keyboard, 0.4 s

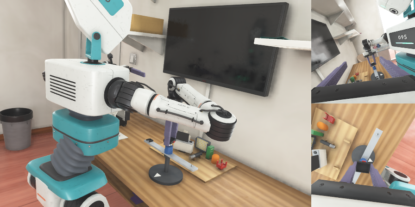R 104 425 959, -1 100 1, -53 1 -85, 48. L -102 203 1244, 69 7 -72, -72 20 -67, 128. Base. Camera 600, 2 26 97, 100 -9 0

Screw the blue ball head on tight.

R> r1 s1 e9 z24
